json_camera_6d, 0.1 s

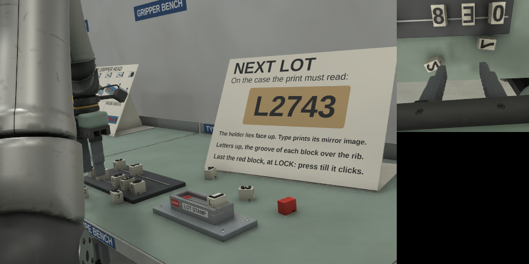R -224 77 905, 10 98 18, 67 7 -74, 47. Camera 1150, -10 -98 -19
{"arm": {"position": [-0.224, 0.077, 0.905], "rotation": [0.737, -0.198, 0.646, 0.668, 0.070, -0.741], "gripper": 0.047}}

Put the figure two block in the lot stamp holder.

{"arm": {"position": [-0.255, 0.085, 0.931], "rotation": [0.584, -0.211, 0.784, 0.806, 0.033, -0.591], "gripper": 0.047}}
